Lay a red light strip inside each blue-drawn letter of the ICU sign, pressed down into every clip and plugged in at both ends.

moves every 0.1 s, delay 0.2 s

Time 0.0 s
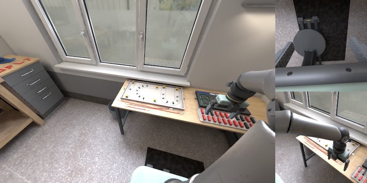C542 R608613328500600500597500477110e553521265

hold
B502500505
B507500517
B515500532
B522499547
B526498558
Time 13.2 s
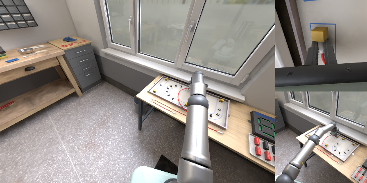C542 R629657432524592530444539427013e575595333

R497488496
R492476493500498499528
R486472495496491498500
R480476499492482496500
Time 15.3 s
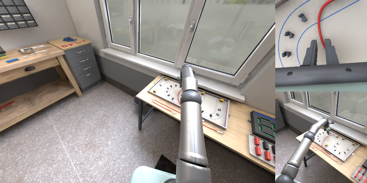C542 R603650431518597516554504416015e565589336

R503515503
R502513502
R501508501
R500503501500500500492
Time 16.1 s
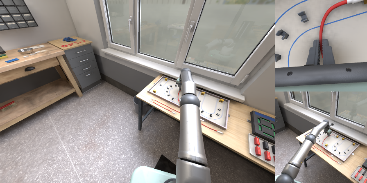C542 R604659432517597517565501424006e566596337

R500487500
R500478501502502500500
R501484507506513500507
R501495512510524500500
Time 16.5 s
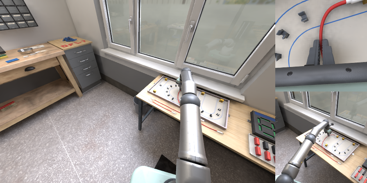C542 R604656432517597516565501424005e566596337

R502501515512528500500
R503499515513529500500
R502501516514529501500
R502501516515528501500
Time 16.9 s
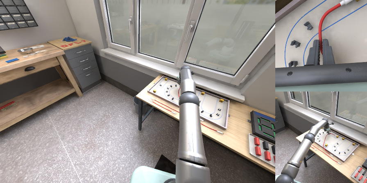C542 R605652437523594523539513409005e564594337

R503500516516528502500
R502500516517527503500
R502500514516525503500
R502500512514522503500
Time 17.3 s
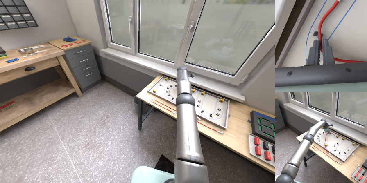C542 R606652444533589531497534406005e561598338

R500504508509513502500
R499508504
R499509501501499500500
R499510500500498500500
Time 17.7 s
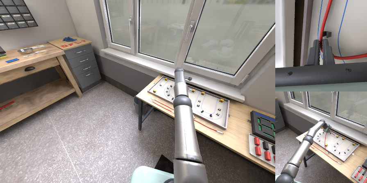C542 R606653449540584537468551420005e559602339

R499505500
R500504501500500500510
R500502501500500500507
R500500500
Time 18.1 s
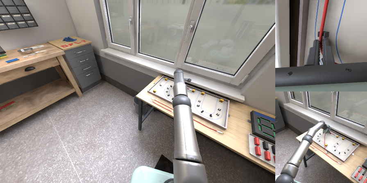C542 R606656449540583538469551420005e559602340

R498489495
R494478489499498500540
R491480487494489498540
R491491489487478497540
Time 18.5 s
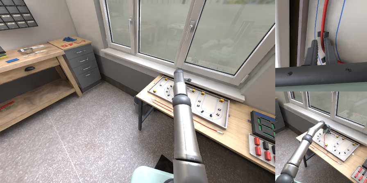C542 R606655448540583538469551420012e557598339

R489494490483469496513
R488493489481464495500
R487492488482462495500
R488494489484463496500
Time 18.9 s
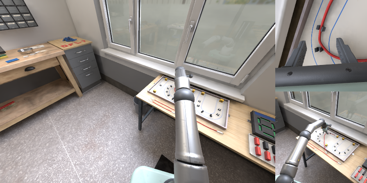C542 R602649443533588535498538407058e556586337

R490494491487470498500
R493496493491478499500
R496499496496488500500
hold
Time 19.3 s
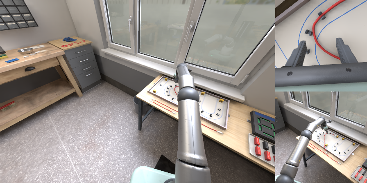C542 R596646439522594527549514414058e560584335

R500501500
hold
hold
hold
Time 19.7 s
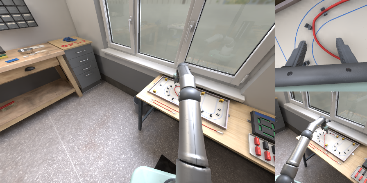C542 R595645437519595526558511419058e561584335

R494512508499489491460
R489523515498479484460
R491524513499485489471
R502518507500495496500
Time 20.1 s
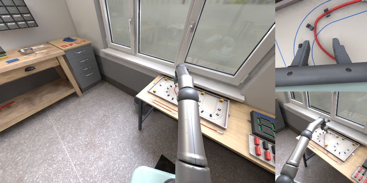C542 R594649440524593528567505426029e559585336

R505516506
R504515505
R503508503
R501502501501500500491
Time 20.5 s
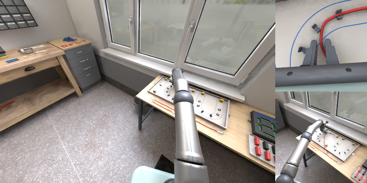C542 R594657443528592529574499432015e557593338

R500501500
R500499500
R500489500
R500480501501502500500
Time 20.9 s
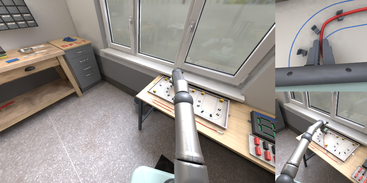C542 R594658444528591530574500432005e558595339

R500485505506514503500
R499496509511527506500
R498500511514532507500
R499500511516533507500
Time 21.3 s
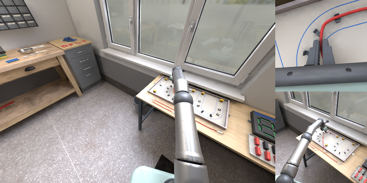C542 R594653445529590531562507422005e557594338

R499500510516531507500
R499501509514527507500
R499503506508515504500
R498507502
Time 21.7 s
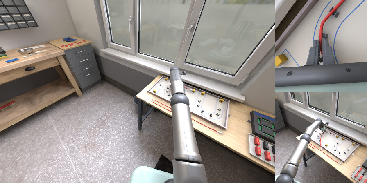C542 R594653450536586536518531407005e555598340

R498509500501499500500
R499510500
R499507500
R499503500500499500510
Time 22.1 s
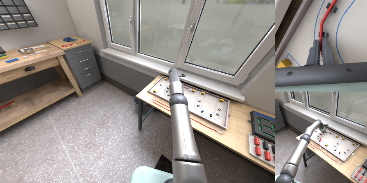C542 R593656451537585537510536407005e553600340

R500500500500499500508
hold
R501501501
R501499500
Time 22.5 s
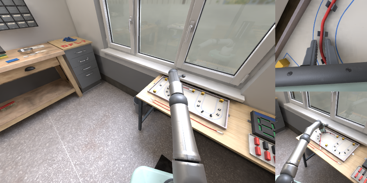C542 R593657451536585538511536407013e553599340

R501488495
R499478490499498500540
R495480486492486500540
R491489484485472499530
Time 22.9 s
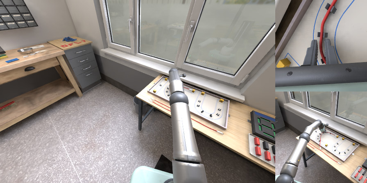C542 R593653449536585538511536407014e552596340

R489491481482462499500
R486490480482457499500
R489492482486462500500
R491494487490472501500
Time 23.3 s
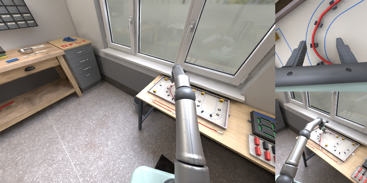C542 R589648442522592531553516417058e555584336

R496497493494485501500
R498500498498495501500
R500501499
hold
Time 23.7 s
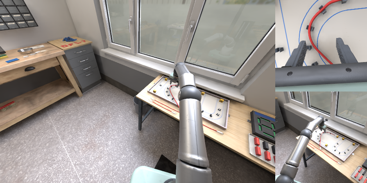C542 R586646437511596525579507439058e560581334

hold
R489511509500493495460
R479521517499488491460
R484521515499491493462
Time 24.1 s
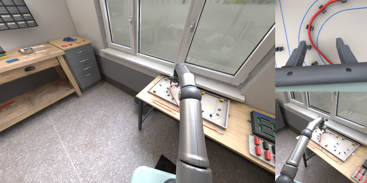C542 R585646437511596526580507440058e560581334

R497514507
R502511504
R502511503
R502506502
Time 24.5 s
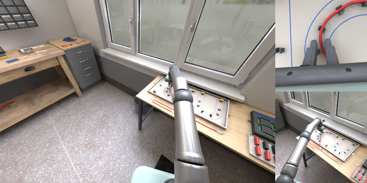C542 R580654442516595526586500449015e555590338

R500502501500500500491
hold
R500499500
R500493500
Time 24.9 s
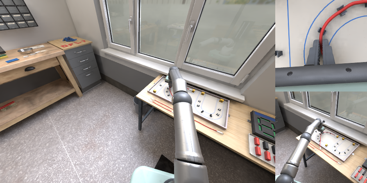C542 R580656443516595526586500449006e556594339

R500487500501502500500
R499490501502513501500
R498497503504524502500
R497502504505528502500
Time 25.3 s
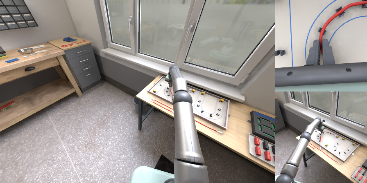C542 R581653443517595527584500446006e556593339

R496501503505525502500
R497506501502514501500
R499508499
hold
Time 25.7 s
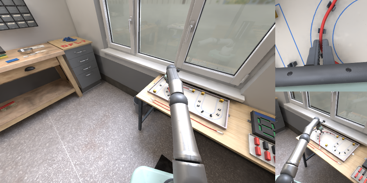C542 R579653444524594525558507419006e553598340

R499501500
hold
hold
hold
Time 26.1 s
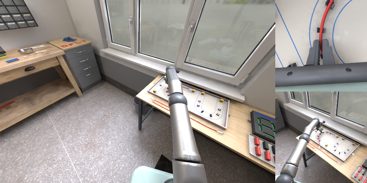C542 R579655444524594524557507418006e552599340

R500505500500499500500
R500509499
R500507499
R499502500500500501510
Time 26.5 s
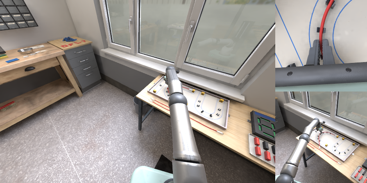C542 R579657444524594525558507419006e552598340

R499501500
R500501500499500500500
hold
R501498500
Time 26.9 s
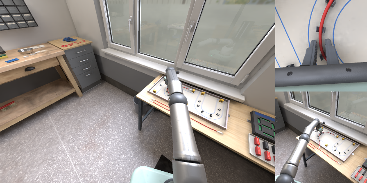C542 R579658444523594525558507419016e552598340

R501487499501500500500
R501478497501498500528
R497473490496490500500
R494477483490480501500
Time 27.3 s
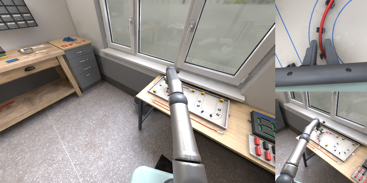C542 R579654444523594525558507419016e552598340

R492485476486471502500
R491492471484465503500
R490498469484463505500
R490501470486464506500
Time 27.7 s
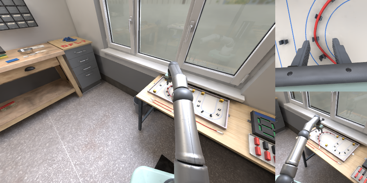C542 R576646435514598516582497443044e553586337

R493503476490471506500
R494502483493480505500
R497501491496490503500
hold
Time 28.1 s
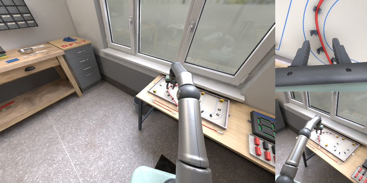C542 R572646424502600502599499489044e557579334

hold
hold
R501512500500493500471
R501523499500488500500
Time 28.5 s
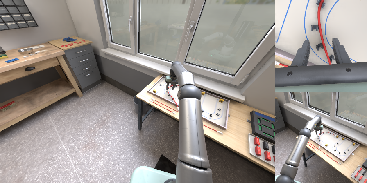C542 R572646422500600500600500495044e558578333

R501523499500492500500
R500516500
R500515500
R500514500
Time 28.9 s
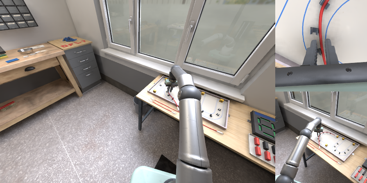C542 R572654422500600500600500506015e559580334

R500509500
hold
hold
R500499500500499500492
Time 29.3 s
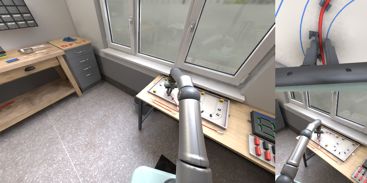C542 R572659422500600500600500506015e559582335

hold
hold
hold
R500499500
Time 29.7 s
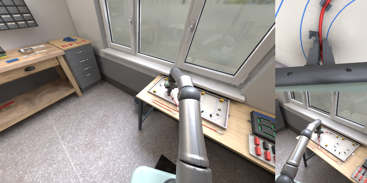C542 R572659422500600500600500507006e559582335

R500491500500500500497
R499484500500501500500
R493488502502506500500
R487498504504509500507
R490503503503506500500
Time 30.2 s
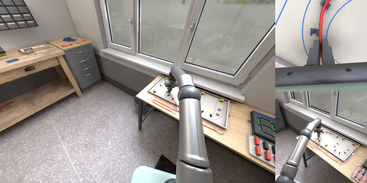C542 R572655422500600501600500505005e559580334

R497505500
R500509499501499500500
R500512499
R499508499500499500500
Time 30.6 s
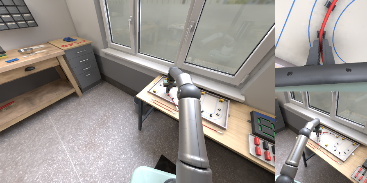C542 R568656423500600504600500498005e557577333

R499503499499499500510
hold
R500501500500500500500
hold
